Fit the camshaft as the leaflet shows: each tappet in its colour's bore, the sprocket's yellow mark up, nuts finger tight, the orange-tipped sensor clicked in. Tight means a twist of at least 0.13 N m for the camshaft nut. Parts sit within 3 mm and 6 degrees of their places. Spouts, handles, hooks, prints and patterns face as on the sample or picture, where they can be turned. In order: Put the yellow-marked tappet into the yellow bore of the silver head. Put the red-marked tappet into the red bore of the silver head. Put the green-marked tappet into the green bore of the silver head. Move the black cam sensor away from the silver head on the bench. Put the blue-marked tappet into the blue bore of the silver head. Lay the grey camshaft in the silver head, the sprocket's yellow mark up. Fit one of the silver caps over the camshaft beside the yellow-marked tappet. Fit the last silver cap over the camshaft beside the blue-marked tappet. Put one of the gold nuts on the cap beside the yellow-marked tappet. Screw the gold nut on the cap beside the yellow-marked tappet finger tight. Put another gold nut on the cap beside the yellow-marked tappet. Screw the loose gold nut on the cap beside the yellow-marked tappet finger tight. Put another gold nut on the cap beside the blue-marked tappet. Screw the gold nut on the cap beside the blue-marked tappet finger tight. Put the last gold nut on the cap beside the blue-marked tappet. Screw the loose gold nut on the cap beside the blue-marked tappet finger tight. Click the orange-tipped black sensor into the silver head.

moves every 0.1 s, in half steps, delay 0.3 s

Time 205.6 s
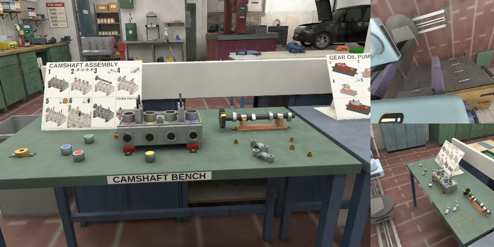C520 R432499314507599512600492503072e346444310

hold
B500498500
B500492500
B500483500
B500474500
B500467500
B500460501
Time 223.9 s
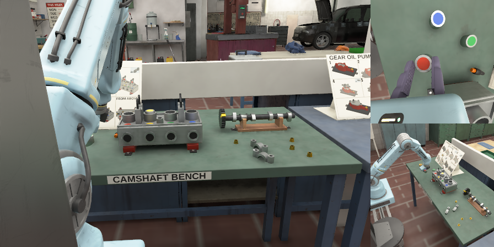C520 R418580449457589515473472592032e463476389

R524468515524434465500
R524466515521432464500
R529466515518430463500
R529464515517430464500
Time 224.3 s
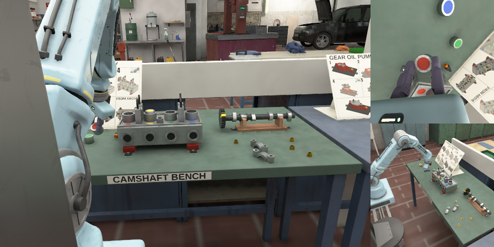C520 R423573453472594518425467558032e460472385

R528466518512432464500
R528470518509432461500
R528474518506430460500
R527476516502430462500
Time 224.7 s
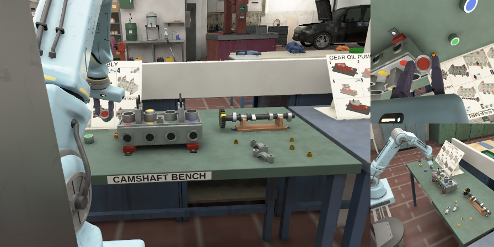C520 R429565456489597521401487506032e458469382

R526482514500430462500
R523486512497428460500
R521486512494430459500
R522488514493432459500
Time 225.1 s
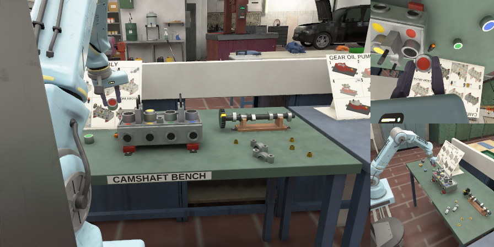C520 R436559460505597523412515455032e456468381

R527488516488432459500e499508507
R530486517485434458500e500510509
R532488518483434457500
R527492516480434456500
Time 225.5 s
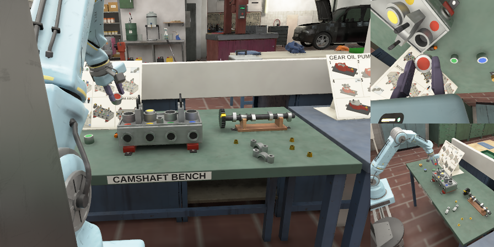C520 R441556463521594526456533417032e454468382

R522494514476436458500
R518500510475438459500
R514518507477450464500
R512538508483464473500
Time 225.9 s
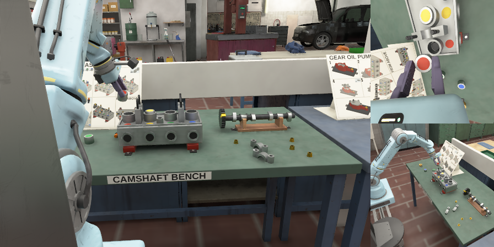C520 R447554467536589529512526404032e453470384

R507546506492480486500
R503540501
R499524498500500500500
hold
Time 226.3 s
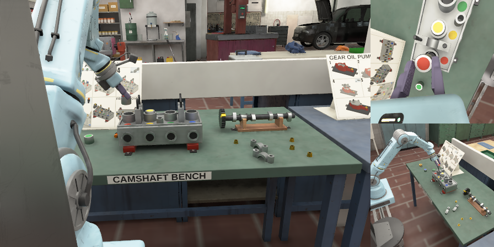C520 R450558469548582530552501414032e450474387

hold
hold
hold
R500504500499500498500
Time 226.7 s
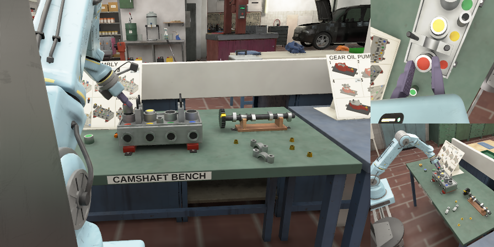C520 R451563469549582531554499416032e450476389

R501508502
R501510502
R500510500
R500512500
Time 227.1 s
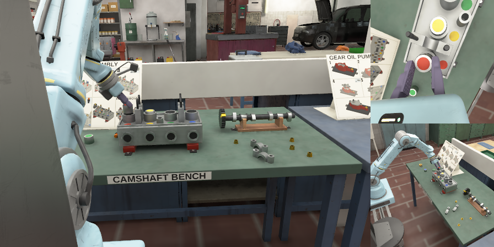C520 R451564469549582530554499416032e450476389

R500512500
R500510500
R500510500
R500512500
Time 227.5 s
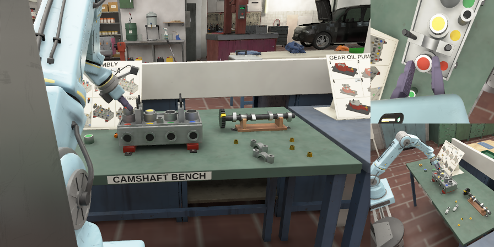C520 R451566469549582530554498416032e449477390

R500512500
R500508500
hold
hold
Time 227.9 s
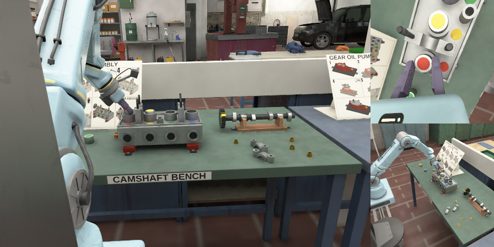C520 R451569469549582530554499416032e449478391

R501500497500500500510
R503500497
hold
hold
hold
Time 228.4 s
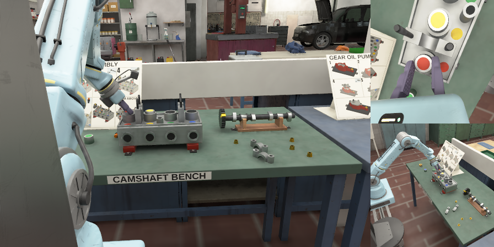C520 R451569469549582530554499416032e449479392

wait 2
R500478500500500500504
R497454499
R493436499500498500500
R486438502498494501500
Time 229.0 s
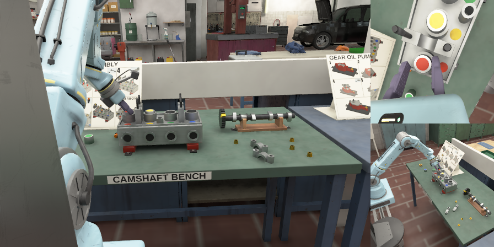C520 R451570468549582530554499416042e449479391

R463478506499478503500e507488490
R440524508498462505500
R427552509499456503500
R423558509501454502500
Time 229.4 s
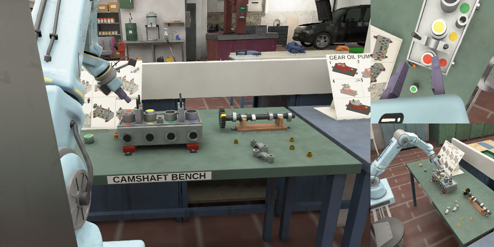C520 R450558469548582531556498417046e449473387

R419558510503454501500
R424558511504454500500
R423558509506454499500
R429552508507458497500
